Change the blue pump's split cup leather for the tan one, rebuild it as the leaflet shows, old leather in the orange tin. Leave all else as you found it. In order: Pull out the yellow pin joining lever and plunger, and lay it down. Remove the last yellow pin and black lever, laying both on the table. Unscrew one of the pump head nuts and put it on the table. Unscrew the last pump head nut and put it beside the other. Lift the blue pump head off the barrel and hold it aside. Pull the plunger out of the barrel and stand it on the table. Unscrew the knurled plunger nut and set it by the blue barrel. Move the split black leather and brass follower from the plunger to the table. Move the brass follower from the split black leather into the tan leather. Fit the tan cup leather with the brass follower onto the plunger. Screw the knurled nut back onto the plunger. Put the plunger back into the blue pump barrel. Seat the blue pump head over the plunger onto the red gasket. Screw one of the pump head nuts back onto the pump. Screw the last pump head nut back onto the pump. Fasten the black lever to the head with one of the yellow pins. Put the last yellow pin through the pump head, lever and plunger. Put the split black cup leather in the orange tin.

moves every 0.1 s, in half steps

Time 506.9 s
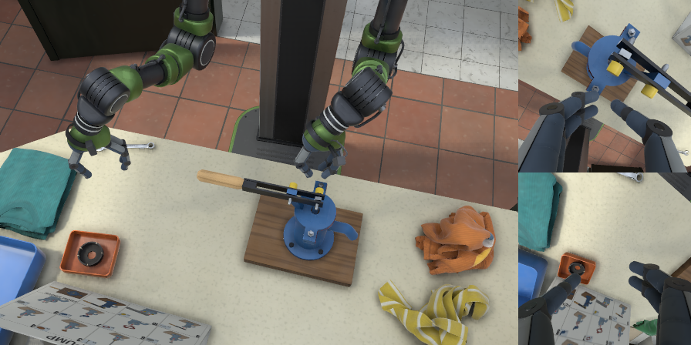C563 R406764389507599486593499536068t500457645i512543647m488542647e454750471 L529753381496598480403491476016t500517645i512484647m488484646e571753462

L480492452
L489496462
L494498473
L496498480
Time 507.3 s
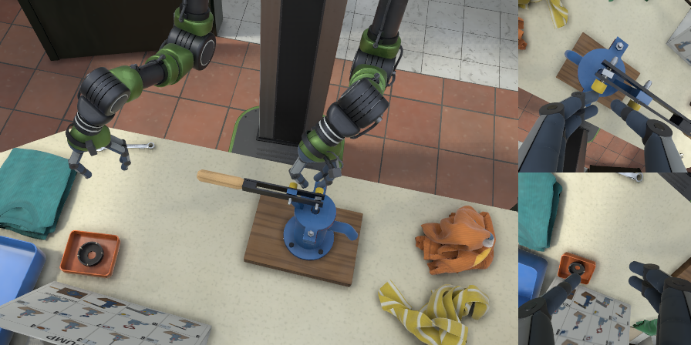C563 R406764389507599486593499536068t500457645i512543647m488542647e454750471 L527752374495598479403490476017t500517645i512483647m488484646e569752456

L499500488
hold
Li500501500
hold
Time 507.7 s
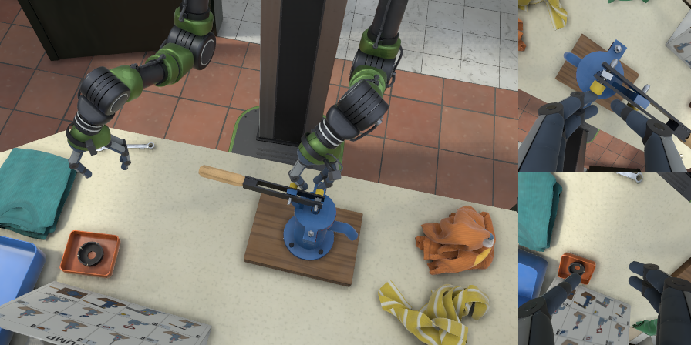C563 R406764389507599486593499536068t500457645i512543647m488542647e454750471 L527752373495598479403490476017t500517645i512482647m488484646e568751454

Li500502500
hold
hold
Li500503499
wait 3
R520486498t500503500i500497500m500497500
R544470495t500512500i500488500m500488500 Li500503499
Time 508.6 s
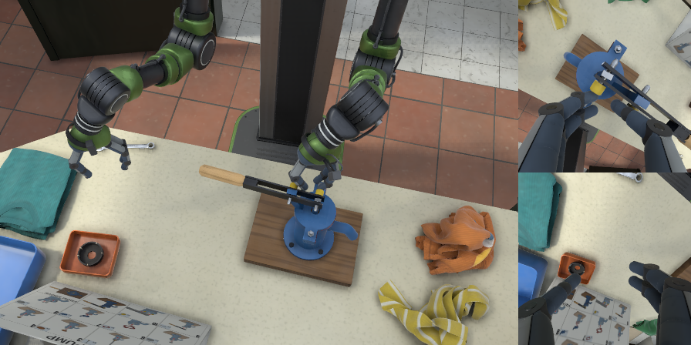C563 R407763389507599486593499536067t500458645i512542647m488541647e454750471 L527752373495598479403490476017t500517645i512483647m488484646e568751454

R576448490t500512500i500488500
R602430485t500507500i500493500m500494500
R618420483t500507499i500494499m500494499 Li500504499
R625416480t500503500i500497500m500496500
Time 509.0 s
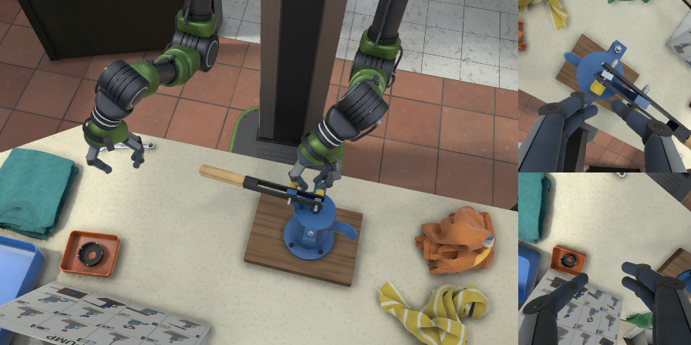C563 R420754387506599486593499536046t500469645i512531646m488531647e457749467 L527752373495598479403490476017t500517645i512483647m488484646e568751454

R626426482t500507499i500495499m500494499
R624436483499496498500t500514497i500489498m500489498
R613452486496484495500t500499500i500499500m500500501
R602466487494468493500t500495501i500502501m500503501
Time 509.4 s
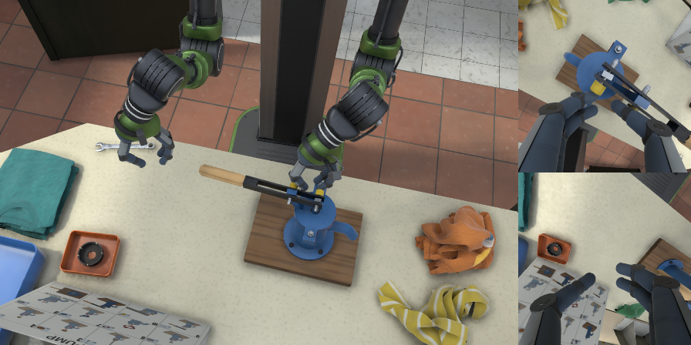C563 R439744384507599485593499538027t500479644i512524645m488523646e462747461 L527752373495598479403490476017t500517645i512483646m488484646e568751454

R592478488493456490500
R588488489491452490500
R588494489491450490500
R588498489488450489500
